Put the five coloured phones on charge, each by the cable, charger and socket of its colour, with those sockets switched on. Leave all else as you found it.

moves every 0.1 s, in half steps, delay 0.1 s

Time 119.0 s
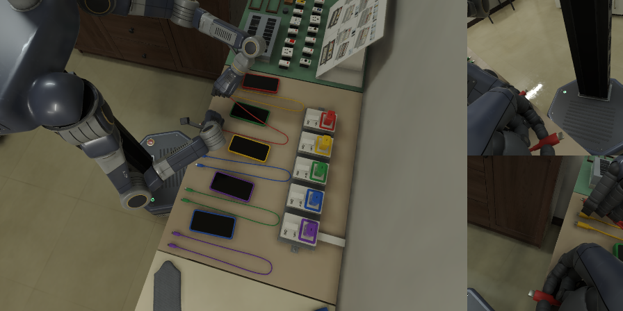C569 R460732372460591513530500595001t518535605i519558607m506543572r490540564l479539558e412697296 L477717403477595520564499577001t519466606i519445608m507455562r490457555l478458551e447669455

Rt502523486i504478485m500500497r500500497l501500497
Rt502523485m500500497
Rm500500497r500500497l500500498
Rm500500497r500500497l500500498
hold
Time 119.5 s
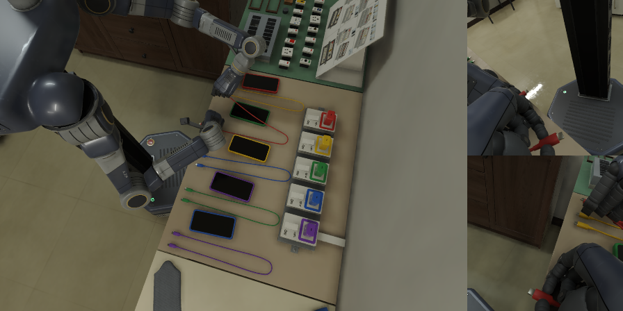C569 R460732372460591513530499595001t519535606i519558608m506544567r490540560l479539554e412697296 L477717403477595520564499577001t519466606i519445608m507455562r490457555l478458551e447669455

Rm500500497r500501497l500501498
R499502498
R499498498
R498494497i505478484m500501498r499501499l500501499
R497486499t501522485i504480485
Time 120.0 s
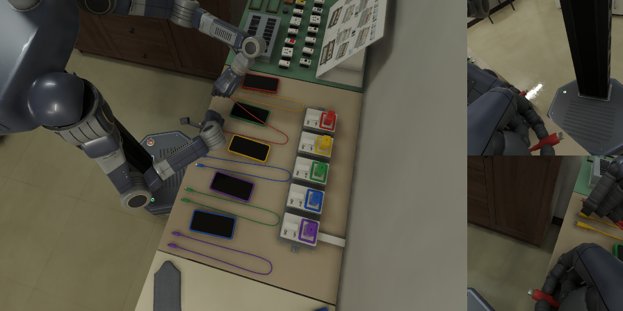C569 R460731372460591513530500595000t519535607i519557608m506544564r491541557l479540552e412697296 L477717403477595520564499577001t519466606i519445608m507455562r490457555l478458551e447669455

R497476499t500518488i503483488m500501498r499501499l500501499
R497468499t500513492i503487492m500501498r500501498l500501499
R497460499t500510493i502489493
R497464499m500501500r500502499
R498474501t500511494m500500501
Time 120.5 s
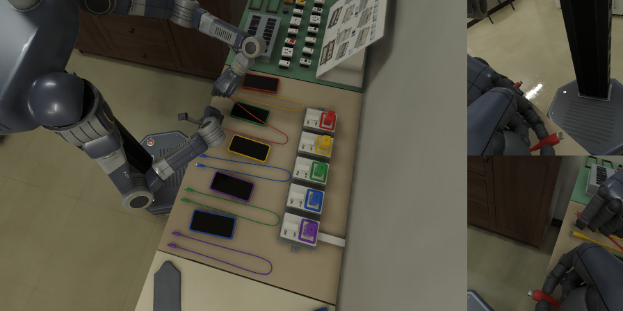C569 R460723371460591512530500595001t519535606i519557608m506545561r490542555l478542550e414696296 L477717403477595520564499577001t519466606i519445608m507455562r490457555l478458551e447669455

R498484501
hold
R497498499
hold
Li503512492
hold
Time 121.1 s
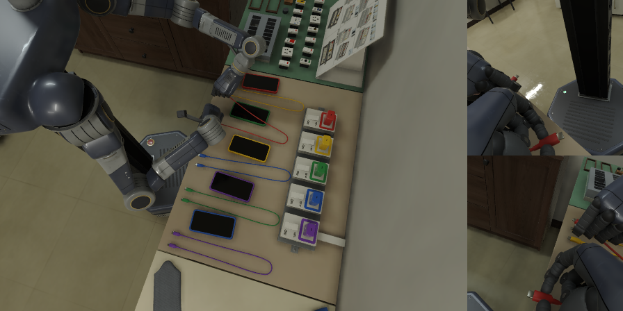C569 R460720371460591513530500595001t518535606i520557608m506545562r490543555l478542550e416696295 L477717403477595520564499577001t519466606i519445608m507455562r490457555l478458551e447669455

hold
R501490497499500496500 L499492503498496501500e506488508
R506478491499500491500 L501480504498492501500e507480517
R513458484496500483500 L502464510498488501500e503478525
R519440475494502477500 L504450517497482502500e498480528
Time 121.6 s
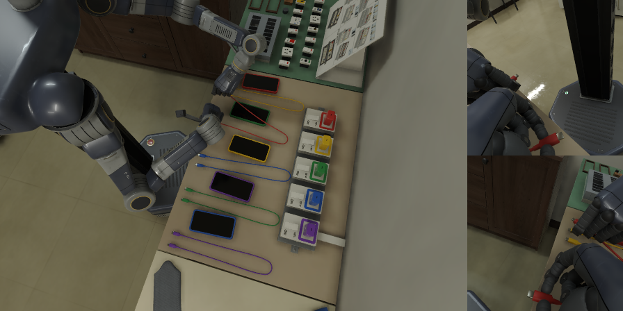C569 R461717370464593512530499595001t518535606i520557608m506545562r490543555l478542550e417695293 L477714403475595518561500579001t519466606i519445608m507455562r490457555l478458551e448665459

R526426467492502471500 L508436521495476503500e495470538
R531416464492502467500 L506428523495474503500e492468542
R533414463490502465500t502513493i501487491r500500501 L507426524495472503500e490470541
R535418459490502465500t503515492i502485490 L508426526495472503500e488462542
R540422455490502465500t503518490i502483488 L508428529495472503500e487462541
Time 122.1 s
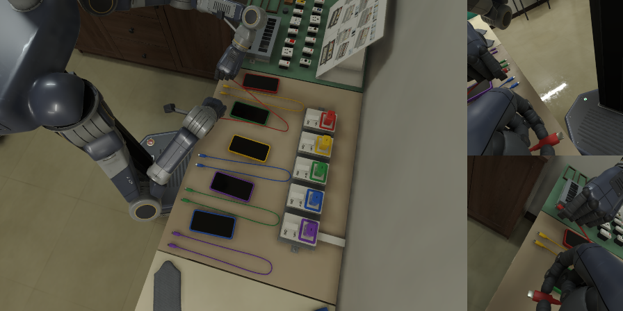C569 R470698361490599505531498595001t518535606i520557608m506545562r490543555l478542550e426690286 L479698409470595509543505590001t519466606i519445608m507455562r490457555l478458551e446659468

R542428452492502467500t503520488i504481486 L509430530495472503500
R545432449492500467500t502523485i505480484 L511432536495472503500
R550436446492500464500i505479483 L511432541494472502500
R552438445492502464500 L512434542494472502500
R552440445490502465500t502522486i505480485r500500499 L512438542494472502500e482476527
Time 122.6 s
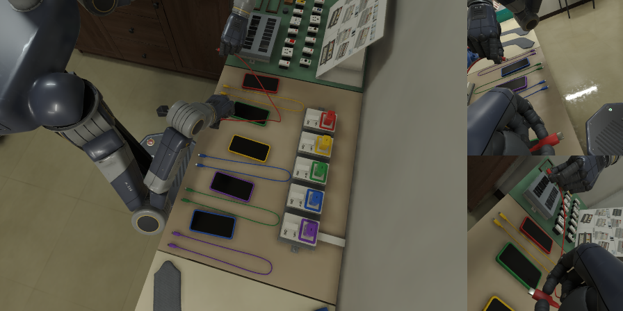C569 R486676346527596496531495595001t520535606i518557608m506545562r490543556l478542550e435678274 L483676419467594494514511598001t519466606i519445608m507455562r490457555l478458551e439651479

R554450455489502466500t501518489i504483488m500500499 L512448538494472502500
R559462469493502469500t501514493i503487492r500501498l500501499e506480484 L512462531496474501500
R567484488492502471500t500511494i502490493 L509486520496478501500
R575504506492502474500t500512494i502489493r499500500 L505510511496480501500
R579522526494502477500t500515492i503486491m500500501l500500501 L504532502496482501500
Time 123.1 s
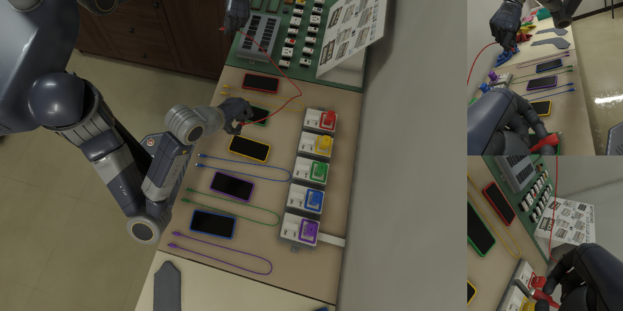C569 R502666337552585489531494595001t520535606i518557608m506545561r490544555l478543550e436674271 L486667426469593482491516598001t519466606i519445608m507455562r490457555l478458551e435649484

R581532536495500479500t501517490i504484489r500499501 L503546498497484499500
R583536542495500479500t501519488i504482487l501499501 L502550496497484499500
R585538541497502478500t502521486i505480485 L502548496497484499500e476530500
R585538541497500478500t502523484i505479483 L502548496497484499500e476526500
R583538542495500479500 L501548494497484499500e475532495
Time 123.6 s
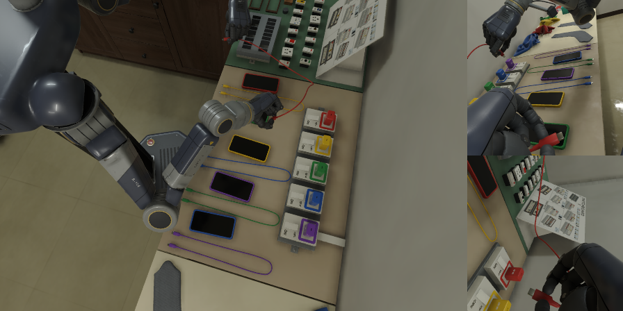C569 R526673345568572484531492595001t519535606i519557608m506545562r490543556l478542550e443677279 L488678426472592474475519595001t519466606i519445608m507455562r490457555l478458551e428658485

R583538542495500479500 L502548496496484498500e474544487
R583538542495500479500 L502548496496484498500
R585538541497502478500 L502548496497484499500
R585540541497502478500 L501548494499484498500
R585540541495500479500 L501548494498484497500
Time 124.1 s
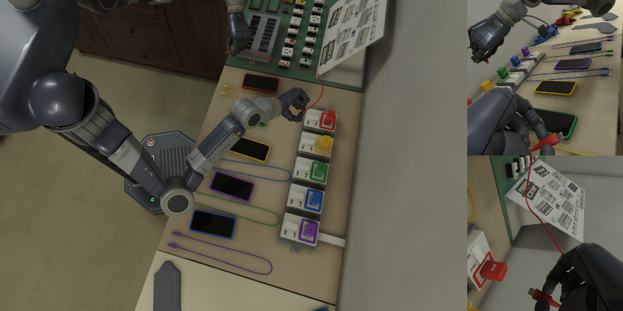C569 R551683356580557480530491595001t519535606i519557608m506545562r490543556l478542550e452678290 L489692425477592467461522589001t519466606i519445608m507455562r490457555l478458551e420668482

R582540541495500479500 L501546497496484498500
R577540537496500481500 L501544497497484499500
R569542533497500482500 L501540494499486498500
R555540523498500487500 L499528496499490498500
R537538515499500491500 L499518498499494498500e493504497
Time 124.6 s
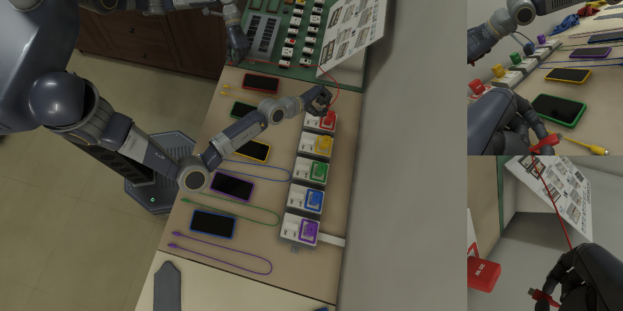C569 R575693366589540477529490595001t519535606i519557608m506545562r490543556l478542550e461677306 L490705423483591462448525582001t519466606i519445608m507455562r490457555l478458551e413677477

R523532506 L499508498e499498503
R510526500
R505514497t501520487i504481486
R501508497t500515491i503485490m500500499r500501499l500501499
R499504498t500511494i502489493
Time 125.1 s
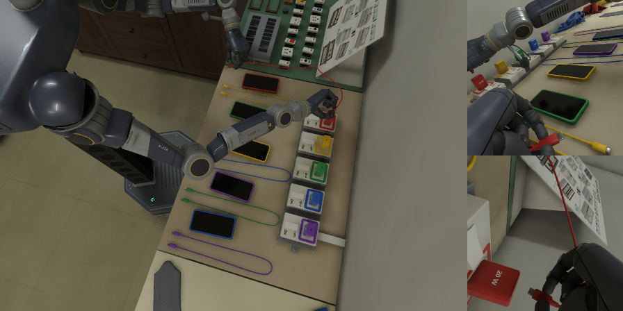C569 R582701368590537476529490595001t519535606i519557608m506545562r490543556l478542550e463677314 L490708423485591461446526580001t519466606i519445608m507455562r490457555l478458551e411678477

Rt500510494
Rl500500501
hold
hold
hold
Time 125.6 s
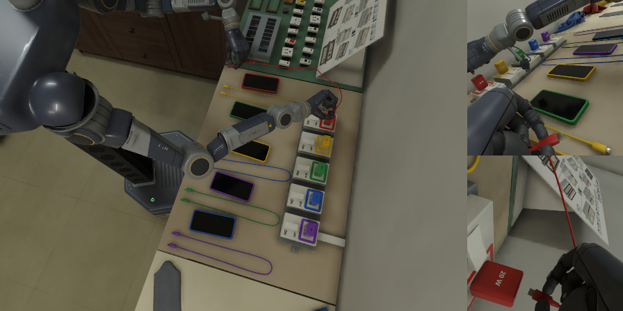C569 R582702368590537477529490595001t519534606i518557608m506545561r490544555l478542550e463677314 L490708423485591461446526580001t519466606i519445608m507455562r490457555l478458551e411678477

hold
L498498497
R498496497
hold
Rm500500501r500499501
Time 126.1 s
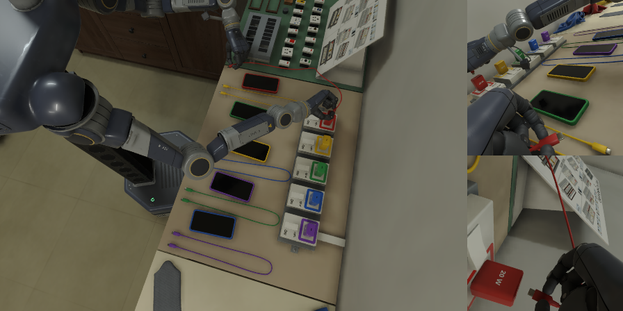C569 R582701368590537477529490595001t519534606i519557608m506545562r490543555l477542551e463677314 L490708423485591461446526580001t519466606i519445608m507455562r490457555l478458551e411678477

R497498499
hold
R498500501497498499500
R498504501492498503500 Lt502490496
R498506501486498505500
R497508502482498505500
R498506501485498506500
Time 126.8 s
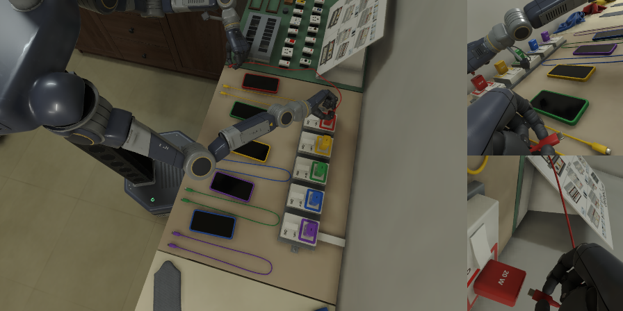C569 R582703368590537476528496596002t519534606i519557608m506545562r490543556l478542551e465675313 L490708423485591461446526580001t519466606i519445608m507455562r490457555l478458551e411678477

R498504501491498504500
hold
R497500499
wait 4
R497500499499500498500
hold
